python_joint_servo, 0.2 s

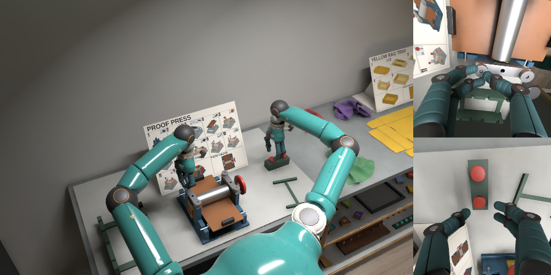R joints 126 98 -94 87 -74 92 22, 505 -468 100, 1 0 -100, -99 11 -1, 42, tips 0 -30 146, 12 29 147, -12 29 147. L joints 135 38 -73 81 -71 101 -107, 490 -25 168, 0 0 -100, -100 4 0, 1, tips 0 9 142, 12 -16 145, -12 -2 140. Torso joints 376. Base. Camera -372 443 1177, 65 -42 -63, -54 -84 0
right.servo_j([2.205, 1.710, -1.635, 1.521, -1.291, 1.610, 0.376])
right.gripper.move(0.042)
right.move_thumb(0.000, -0.030, 0.146)
right.move_index(0.012, 0.029, 0.147)
right.move_middle(-0.012, 0.029, 0.147)
left.servo_j([2.348, 0.657, -1.270, 1.413, -1.243, 1.755, -1.859])
left.gripper.move(0.001)
left.move_thumb(0.000, 0.009, 0.142)
left.move_index(0.012, -0.016, 0.145)
left.move_middle(-0.012, -0.002, 0.140)
torso.move(0.376)
base.move(0.000, 0.000, 0.000)

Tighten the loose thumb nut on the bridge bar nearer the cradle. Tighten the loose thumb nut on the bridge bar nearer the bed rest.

right.servo_j([2.205, 1.708, -1.635, 1.519, -1.291, 1.611, 0.376])
left.servo_j([2.324, 0.649, -1.244, 1.413, -1.260, 1.771, -2.100])
left.gripper.move(0.000)
left.move_thumb(0.000, -0.007, 0.134)
left.move_index(0.012, 0.002, 0.138)
left.move_middle(-0.012, 0.000, 0.139)
